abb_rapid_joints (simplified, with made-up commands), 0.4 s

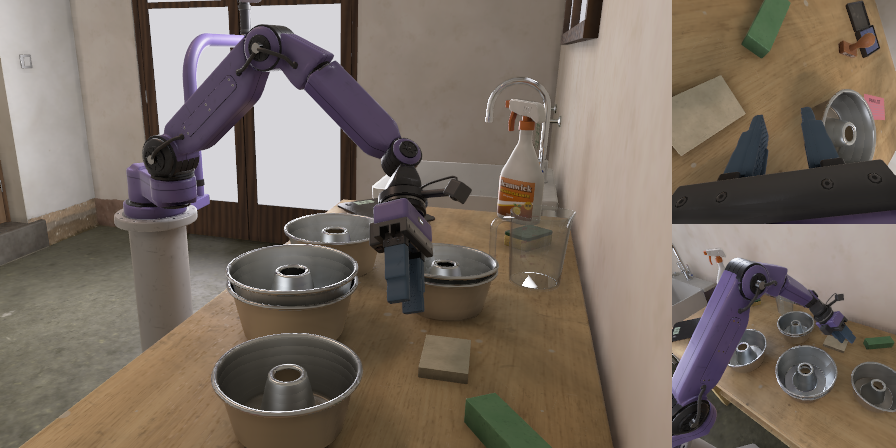R joints 41 -30 45 86 -61 46 -134, 573 -321 110, 16 -67 -72, -31 -73 61, 38. Camera 665 -998 417, -26 92 -29, 96 27 0
MoveAbsJ [41.0,-29.7,45.2,85.8,-60.7,46.2,-133.9], v10, fine, tool0;
g_MoveTo 37.9;

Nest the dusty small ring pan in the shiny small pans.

MoveAbsJ [41.6,-29.6,44.5,86.6,-61.2,46.6,-132.5], v30, fine, tool0;
